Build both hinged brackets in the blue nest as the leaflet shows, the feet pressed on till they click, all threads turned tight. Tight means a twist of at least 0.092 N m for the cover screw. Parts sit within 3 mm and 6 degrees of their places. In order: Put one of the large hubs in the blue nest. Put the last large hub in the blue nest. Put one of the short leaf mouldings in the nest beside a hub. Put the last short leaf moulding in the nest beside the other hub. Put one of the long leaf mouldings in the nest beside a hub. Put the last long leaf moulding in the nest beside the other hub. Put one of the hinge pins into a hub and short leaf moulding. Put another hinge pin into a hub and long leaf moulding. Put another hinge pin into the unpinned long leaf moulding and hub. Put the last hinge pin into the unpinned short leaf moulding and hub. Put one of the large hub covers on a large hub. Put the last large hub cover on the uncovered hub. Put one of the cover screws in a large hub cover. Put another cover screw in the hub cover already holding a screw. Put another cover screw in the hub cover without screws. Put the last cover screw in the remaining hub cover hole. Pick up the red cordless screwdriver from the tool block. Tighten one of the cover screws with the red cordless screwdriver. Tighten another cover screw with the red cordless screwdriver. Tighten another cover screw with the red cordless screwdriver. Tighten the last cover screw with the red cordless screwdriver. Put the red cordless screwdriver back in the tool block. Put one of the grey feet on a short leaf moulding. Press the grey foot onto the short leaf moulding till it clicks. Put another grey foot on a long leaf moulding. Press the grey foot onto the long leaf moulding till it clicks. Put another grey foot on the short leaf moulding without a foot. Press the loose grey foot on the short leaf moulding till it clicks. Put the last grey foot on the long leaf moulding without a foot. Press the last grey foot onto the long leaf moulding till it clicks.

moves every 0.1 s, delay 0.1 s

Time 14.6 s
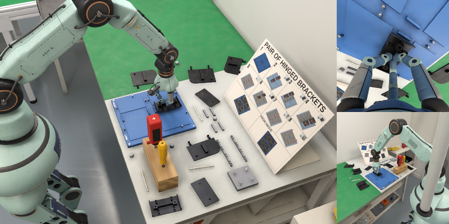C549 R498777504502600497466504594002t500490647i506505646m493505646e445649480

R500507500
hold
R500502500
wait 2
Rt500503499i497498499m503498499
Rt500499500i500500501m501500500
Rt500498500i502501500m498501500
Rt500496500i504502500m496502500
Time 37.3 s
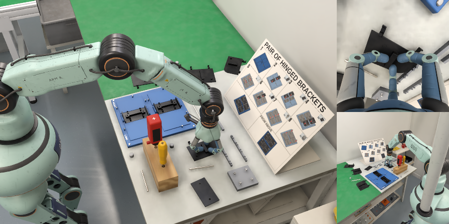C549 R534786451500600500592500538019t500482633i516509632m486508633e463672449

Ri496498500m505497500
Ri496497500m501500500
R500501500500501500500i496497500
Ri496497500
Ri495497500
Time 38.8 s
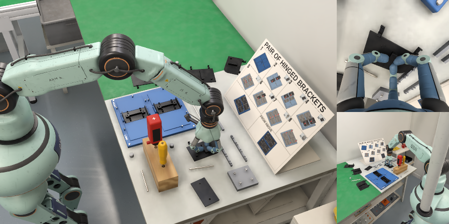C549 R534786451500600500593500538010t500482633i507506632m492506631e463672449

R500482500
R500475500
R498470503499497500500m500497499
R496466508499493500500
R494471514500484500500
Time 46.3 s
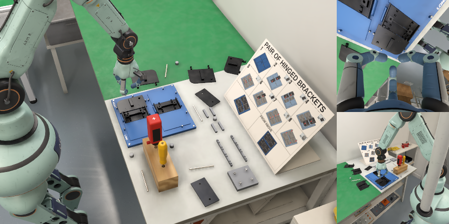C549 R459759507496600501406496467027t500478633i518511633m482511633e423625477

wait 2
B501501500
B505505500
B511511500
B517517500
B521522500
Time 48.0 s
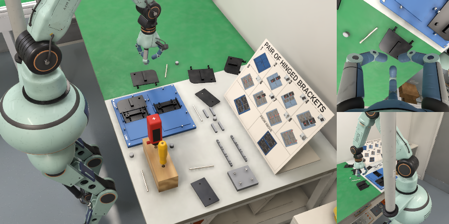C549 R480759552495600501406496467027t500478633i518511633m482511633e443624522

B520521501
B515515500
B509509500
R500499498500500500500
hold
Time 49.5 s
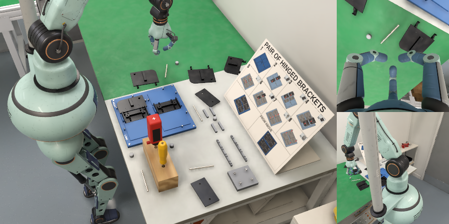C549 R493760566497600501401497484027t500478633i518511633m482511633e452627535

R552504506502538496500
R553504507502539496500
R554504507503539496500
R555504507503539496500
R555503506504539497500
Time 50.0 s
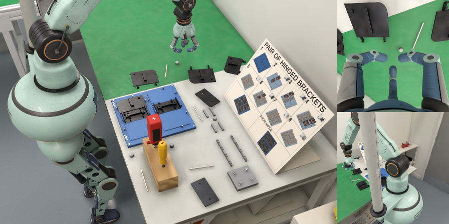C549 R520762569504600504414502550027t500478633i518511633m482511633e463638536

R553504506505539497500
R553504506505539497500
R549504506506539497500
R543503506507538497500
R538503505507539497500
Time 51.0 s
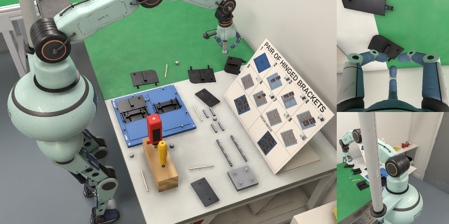C549 R570767575519598508530487595027t500478633i518511633m482511633e484678538

R514522502
R505516501
R501508501
hold
hold
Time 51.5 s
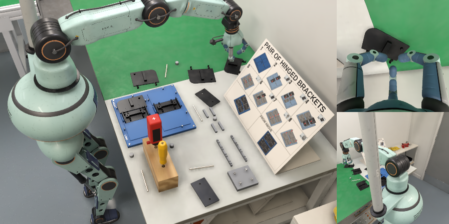C549 R575775576519598508530486594027t500478633i518511633m482511633e485690538

R500500500
hold
hold
hold
R500508497
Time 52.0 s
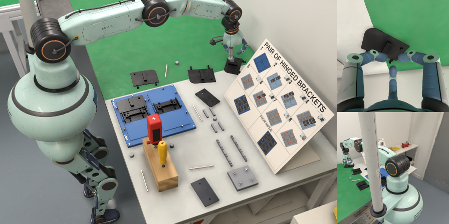C549 R575775576519598508530486594027t500478633i518511633m482511633e485690538

R501516493500500501500
R501519492
R501517494500500501500
R500515496
R500511498
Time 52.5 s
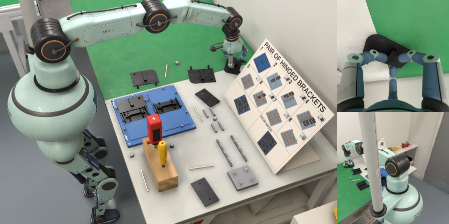C549 R575784572518598508530487594027t500478633i518511633m482511633e486697537

R500506500
hold
hold
Rt500504501i496497500m504497500
hold
Rt500504501i496497500m505497500
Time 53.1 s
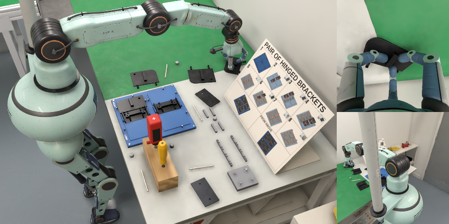C549 R575785572518598508530487594023t500481632i517510633m483510633e486698537

Rt500503501i495497500m500500499
Rt500498500
Rt500498500i495497499
Ri497497499
Rt500503500i498498498m503498499
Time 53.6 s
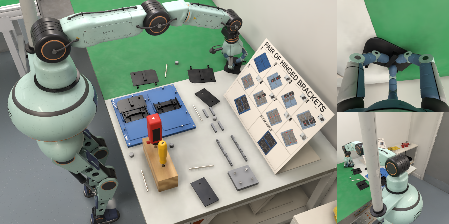C549 R575786572518598508530487594018t500482632i512508633m484510632e486698537

Rt500505499i497497497m505497498
hold
Rt500503499i497496497
hold
Rm501498499
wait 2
R501494500
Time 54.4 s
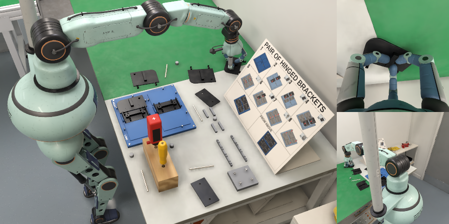C549 R575786572518598508530487594014t500484632i511508633m487508631e486698537

R501486500
R500477500
R499472500t500504498i499496498m500497499
R497463499
R493456497
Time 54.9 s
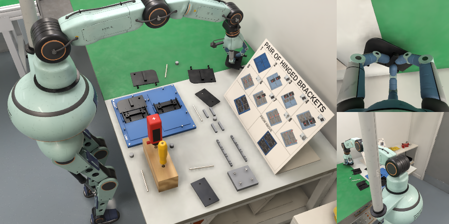C549 R575775572518598508530486594014t500484632i511507632m487508631e486690537

R481460492
R467470486
R452483480
R441493476
R437499475
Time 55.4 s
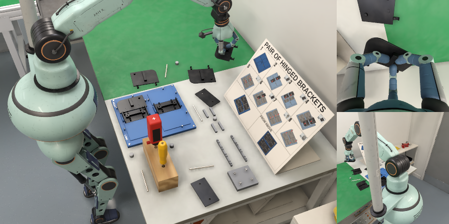C549 R558759566519598509530486594014t500484632i511507632m487508631e478657533

R437501475
R446501478
R456501482
R470501487
R481501492
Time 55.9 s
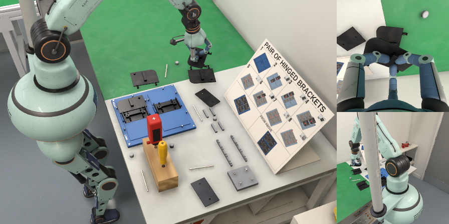C549 R529759554519598509530486594014t500484633i511507632m487508631e463633527

R491501496t500504497i500496499m499497499
R497501499
R499500500499500501500
hold
hold
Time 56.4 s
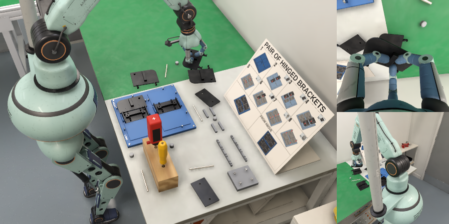C549 R526759553518598508530487594014t500483632i511507632m487508631e462631527

hold
B499496500
B497490500
B495483500
B493477501
B491472501
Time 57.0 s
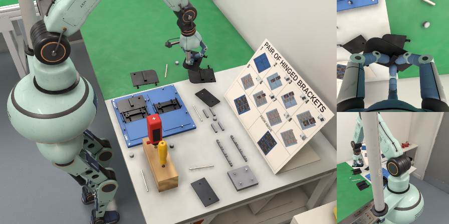C549 R527759549518598507530487594014t500483632i511507632m487508631e462632523

B490469501
B490467501
B491467501
R501500500 B491469501
B492473501
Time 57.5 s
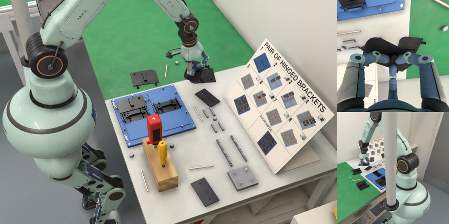C549 R528759530518598508530487595014t500483632i511507632m487508631e463632502

B494478500
B496484500
B497492500
hold
hold
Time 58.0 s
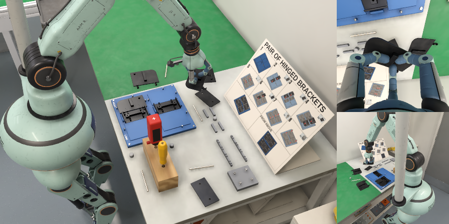C549 R528759521518598508530487595014t500483632i511507632m487508631e464632495

hold
hold
R500500499
hold
hold
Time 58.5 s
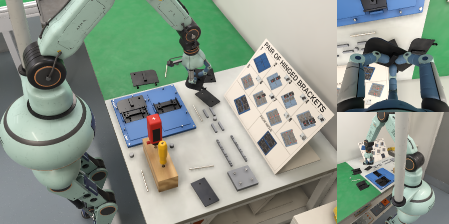C549 R528759521518598508530487595014t500483632i511507632m487508631e464632495

hold
hold
R493502500500506500500
R484504500500513501500
R473505500500520501500
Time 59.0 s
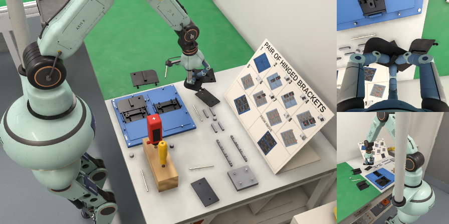C549 R525760521518598506539487591014t500483632i511507632m487508631e463631496

R464507499499527501500
R459509500499532501500
R457510500499536501500
R461510500500537500500
R467512500500535499500
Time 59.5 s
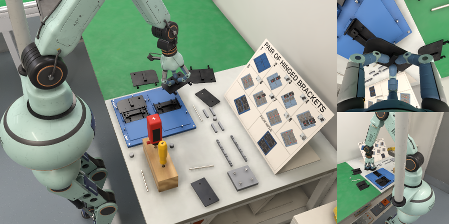C549 R504765521517598495583488554014t500483632i511507632m487508631e456627501

R472518499499523499500
R478522499499510500500
R487520500
R496516500
R500509500
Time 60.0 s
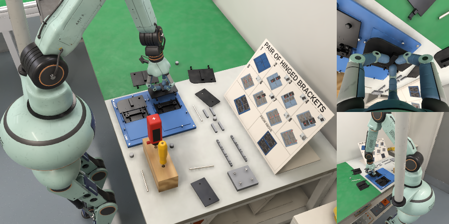C549 R494775521516598490593488535014t500483632i511507632m487508631e458632507

R500503500
hold
hold
hold
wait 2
R500503498497501500500
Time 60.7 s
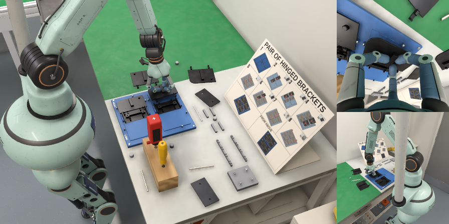C549 R494775521516598490593488535014t500483632i511507632m487508631e458632507

R500506497494502501500
R500508499
R499508499
R500506499
R500506498
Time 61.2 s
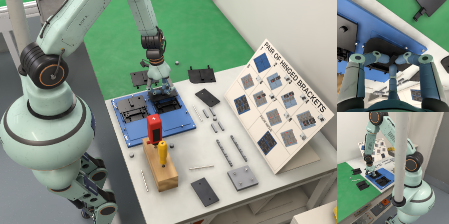C549 R494779520515598485594491534014t500483632i511507632m487508631e460636510

R501506499
R501505500
R500504500
R500503500
hold
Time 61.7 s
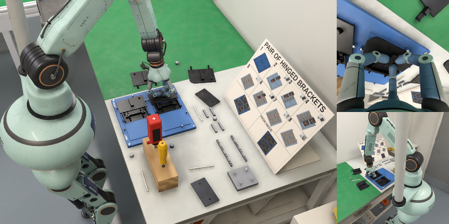C549 R494781519515598485594491534014t500483632i511507632m487507631e461638510

hold
hold
Rt500502498i500498499m500499500
Rt500499500i500499500m500499500
Rt500498500i502501500m498501500
Rt500496500i504502500m496502500
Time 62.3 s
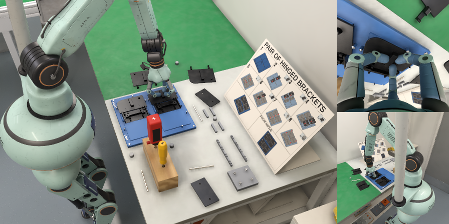C549 R494782519515598485594491534016t500481632i511507633m487507631e462638511

Ri504502500
Rm498501500
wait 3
R500499500
hold
R500499500i503502500m499501501
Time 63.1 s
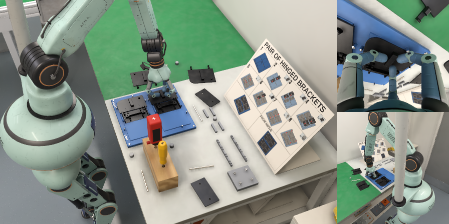C549 R494781519515598485594491534023t500478632i515509632m483509631e461638510

R500499500
R500499500i503501500
R500499500m499501501
Rm499501501
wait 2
R500493500
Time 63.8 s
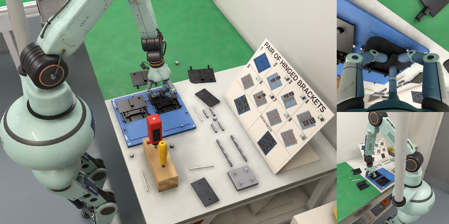C549 R494781519515598485594491534027t500478632i519511633m482510632e461637510

R500484500
R500475500
R503471503
R516473512501502501500
R531480524503504502500
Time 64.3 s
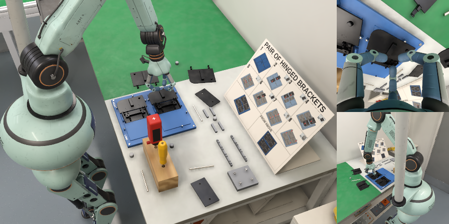C549 R495770521515598485594491534027t500478632i519511633m482511632e456630506

R543489533505507504500
R550496539506509505500
R554500542507509505500
R553501542507509505500
R549504538507509505500
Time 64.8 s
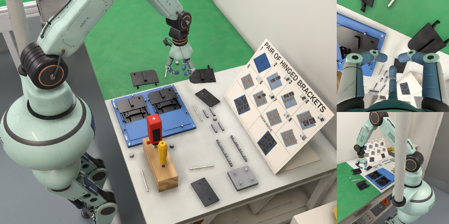C549 R520765540505600494598496520027t500478632i519511633m482511632e467643510

R544507533506508504500
R533515525504505502500
R522522516
R511522509
R503516502
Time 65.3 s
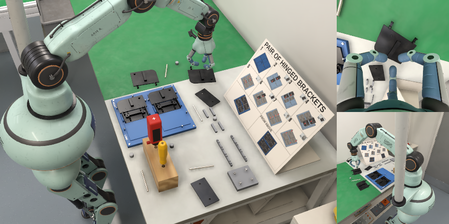C549 R538773554499600500599501510027t500478632i519511633m482511632e476664515

R500509499
hold
hold
hold
R500500500
hold
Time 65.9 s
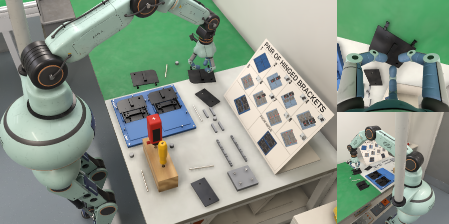C549 R538776554500600500599500510027t500478632i519511633m482511632e476665515

hold
R500508498
R500516497
R501519496500501500500
R501517497500501499500
R500513499
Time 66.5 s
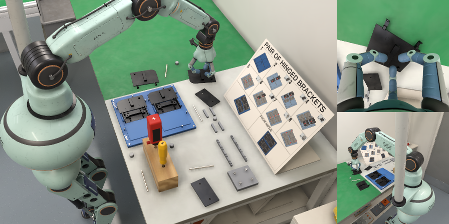C549 R539783553501600500600499509027t500478632i519511633m482511632e478669516

R499511500
hold
R500502500
hold
hold
Rt500505500i496498500m504498500
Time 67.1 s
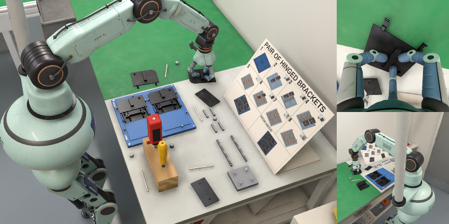C549 R538786553501600500600499509027t500478632i519511633m482511632e478671516

hold
Ri496498500m504498500
Rt500504500i496497500m504497500
Rt500499500i496497500m504497500
Rt500498500i500500499m504497500
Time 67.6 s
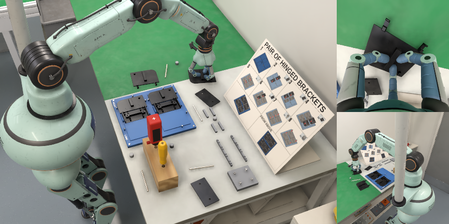C549 R538786553501600500600499509017t500483633i514508633m486508633e478671516

Rm505497500
Ri502501500m505497500
Rt500502499i498499499m501499498
Rt500505498i495497498m502498497
Ri494497497m502498496
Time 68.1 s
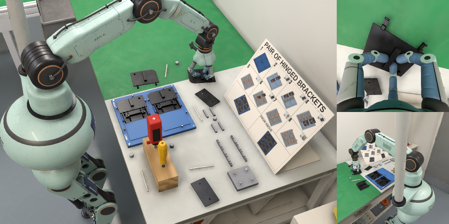C549 R538786553501600500600499509014t500482632i513508632m490506632e478671516

Ri496497498m503497497
hold
Ri499497499m502496498
hold
R500496500
R500491500
R500485500
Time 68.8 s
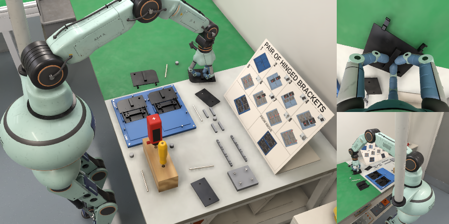C549 R538784553501600500600499509011t500482632i510507631m491506632e478669516

R500481500m501496499
R500474500
R500466500
R500462500
R500465499
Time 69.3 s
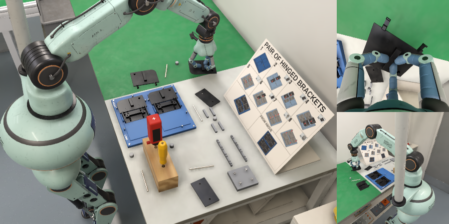C549 R538769553501600500600499509011t500482632i510507631m491506632e475659514

R500471500
R500480500
R500489500
R500495500
hold
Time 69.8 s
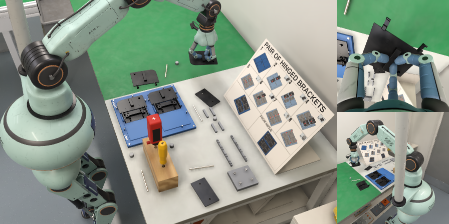C549 R538759553501600500600499509011t500482632i510507631m491506632e473654513

Rt500504498i500497500m500496499
hold
B496498500
B484494500
B470488499
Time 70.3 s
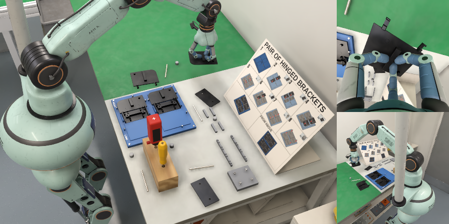C549 R537760552500600500600500509011t500482633i511507632m491506632e471654511

B462485499
B463485499
B474490500
B489496500
hold
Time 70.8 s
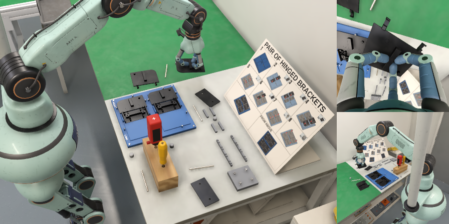C549 R524758539501600501600499509011t500482633i511507632m491506632e458654499

hold
hold
hold
hold
hold
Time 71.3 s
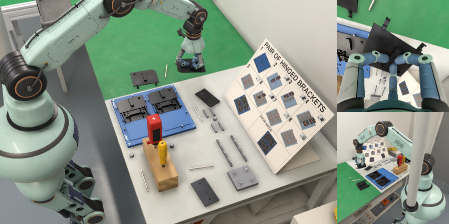C549 R525759540501600500600499509011t500482633i511507632m491506632e459654500

R498501493500499500500
R494502484500498500500
R490504473500496500500
R487505464500495500500
R484506453500494501500
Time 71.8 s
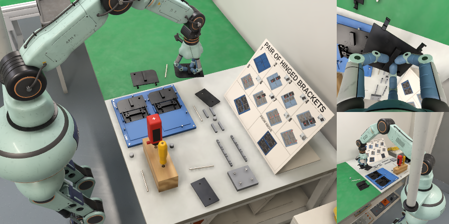C549 R521761529501600500599499514011t500482633i511507632m491506632e458647495

R481507445499492501500
R479509439499491501500
R479509440500491501500
R481511444500491501500
R483512452499492500500
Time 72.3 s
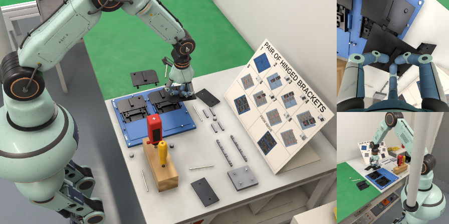C549 R511765501500600501596499528011t500482633i511507632m491506632e456638483

R487516462499495500500
R491520474
R496519487
R499515496
R500508500
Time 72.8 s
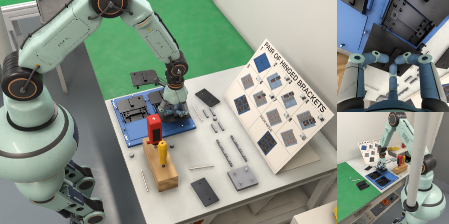C549 R506774486500600500594500534011t500482633i511507632m491506632e458638475

hold
hold
hold
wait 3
R500504499503498499500
R501507497505496497500
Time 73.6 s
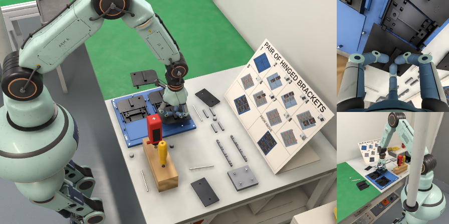C549 R506776486501600502594499535011t500482633i511507632m491506632e459640475

R501508497504498497500
R500507499
R499507501
R499506502
R500506501
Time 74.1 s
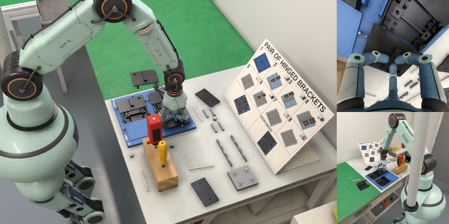C549 R506780486503600505593495537011t500482633i511507632m491506632e461641474

R500505501
R500504500
R500503500
hold
hold
